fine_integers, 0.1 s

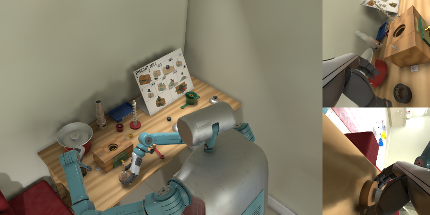R 486 159 17, 42 52 -74, -77 63 0, 55, tips 16 7 124, 21 78 126, 5 77 126. L 655 300 114, 25 3 -97, -65 75 -14, 63, tips 15 -8 124, 21 -86 125, 4 -86 125. Base. Camera -279 704 1290, 52 -55 -66, -71 -70 2
48583,15919,1718,-10463,22083,4086,5521,1584,727,12429,2080,7797,12556,474,7700,12551,65474,30018,11448,-10282,27087,-893,6349,1509,-753,12449,2102,-8582,12539,377,-8624,12529,0,0,0

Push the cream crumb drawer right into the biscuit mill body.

48621,15971,1766,-10458,22073,4083,5896,1585,584,12428,2080,8155,12555,474,8000,12550,66634,30173,8972,-12301,28000,-415,6379,1517,-773,12442,2104,-8518,12542,429,-8591,12539,-1,-3,-1
